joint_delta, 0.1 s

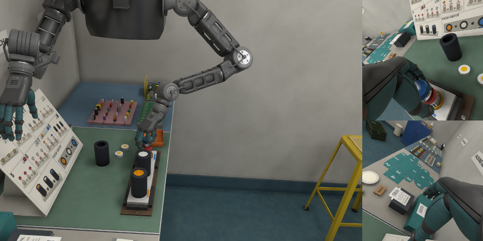R joints 45 12 -24 85 14 -88 22, 679 -162 1163, 0 0 -100, 100 0 0, 96, tips 15 -12 123, 21 106 124, 4 106 125, -13 107 122. L joints 8 52 -55 122 16 -48 32, 355 130 915, -1 0 -100, -82 58 0, 56, tips 15 -11 125, 24 -82 125, 7 -82 125, -10 -40 66. Torso joints 529. Base. Camera 1442 264 1626, -88 0 -48, -3 100 5

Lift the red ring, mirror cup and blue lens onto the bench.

L495493498486491511499493t500496500i500505500m500505500r500500500
